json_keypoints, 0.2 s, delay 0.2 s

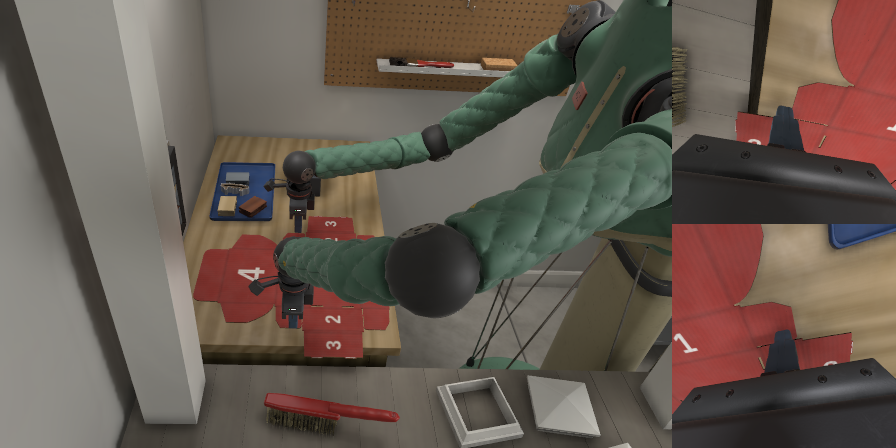R 767 -168 817, 0 0 -100, 6 -100 0, 0. L 743 192 819, 0 0 -100, 6 -100 0, 0. Base. Camera 663 1015 1771, 0 -79 -62, -100 -4 6
{"right": {"points": [766.8, -168.4, 937.2, 766.1, -158.4, 817.2, 767.4, -178.4, 817.2]}, "left": {"points": [743.0, 191.9, 939.2, 744.0, 182.3, 819.1, 742.7, 202.2, 819.2]}, "base": [0.0, 0.0, 0.000]}

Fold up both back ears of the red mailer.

{"right": {"points": [768.4, -167.4, 910.6, 767.6, -157.3, 790.6, 768.9, -177.3, 790.6]}, "left": {"points": [745.7, 190.8, 911.4, 746.6, 181.0, 791.4, 745.3, 201.3, 791.5]}, "base": [0.0, 0.1, 0.000]}
